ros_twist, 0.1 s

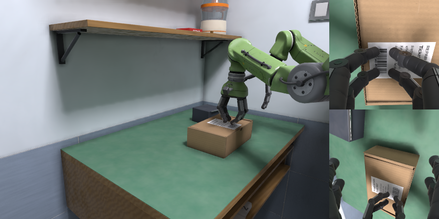R 472 -164 177, 45 14 -88, -88 -11 -46, 126, tips 18 -74 147, 18 74 147, -18 74 146, -18 -74 146. L 471 -4 107, 4 0 -100, 100 3 4, 13, tips 18 14 147, 18 -14 147, -18 -14 146, -18 15 147. Base. Camera 97 794 366, 65 -72 -26, -74 -67 1

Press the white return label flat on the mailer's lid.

right_twist: {linear: {x: 0.005, y: -0.001, z: -0.003}, angular: {x: 0.00, y: 0.00, z: 0.00}}
right_gripper: {position: 0.126}
right_thumb: {thumb_x: 0.000, thumb_y: 0.000, thumb_z: 0.000}
right_index: {index_x: 0.000, index_y: 0.000, index_z: 0.000}
right_middle: {middle_x: 0.000, middle_y: 0.000, middle_z: 0.000}
right_ring: {ring_x: 0.000, ring_y: 0.000, ring_z: 0.000}
left_twist: {linear: {x: 0.000, y: -0.003, z: -0.052}, angular: {x: 0.00, y: 0.00, z: 0.00}}
left_gripper: {position: 0.013}
left_thumb: {thumb_x: 0.000, thumb_y: 0.000, thumb_z: 0.000}
left_index: {index_x: 0.000, index_y: 0.000, index_z: 0.000}
left_middle: {middle_x: 0.000, middle_y: 0.000, middle_z: 0.000}
left_ring: {ring_x: 0.000, ring_y: 0.000, ring_z: 0.000}
cmd_vel: {linear: {x: 0.000, y: 0.000}, angular: {z: 0.00}}
